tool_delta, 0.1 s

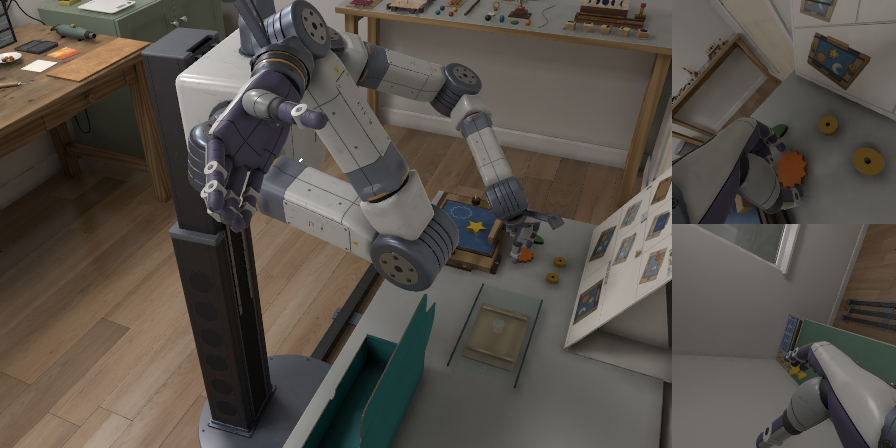R -70 295 499, 39 -5 -92, -77 53 -36, 96, tips 15 -12 123, 21 106 124, 4 106 125, -13 107 122, -28 104 102. L 403 922 1140, 0 100 0, -62 0 -78, 35, tips 15 -12 124, 15 -81 125, 6 -43 75, -10 -40 66, -21 -39 60. Base. Camera 940, -2 59 81, 100 3 0

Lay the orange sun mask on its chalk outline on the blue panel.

R500500500 L500500505500500500501t500500500i500500500m500500500r500500500l500500500 B500500500
